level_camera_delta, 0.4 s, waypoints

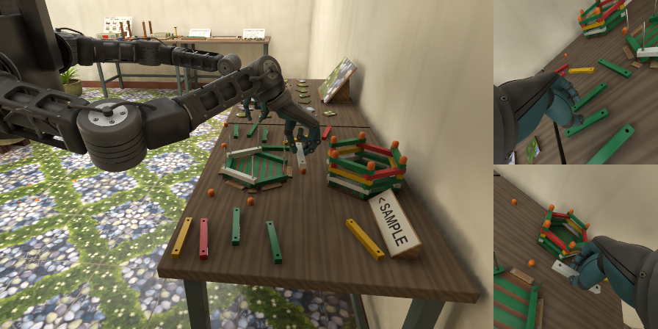R 139 350 725, 1 100 0, 100 -1 -7, 11, tips 15 33 124, 24 59 125, 6 59 125, -10 42 56. L 30 414 1141, 0 100 0, -97 0 25, 28, tips 15 -26 124, 24 -68 125, 6 -68 125, -10 -40 66. Base. Camera 1280, 0 48 88, 100 1 0

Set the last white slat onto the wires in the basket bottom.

R474494610500505500489t502516495i499492497m500492497r500499500 L500500500500500500501t500499500i500499500m500499500r500500500
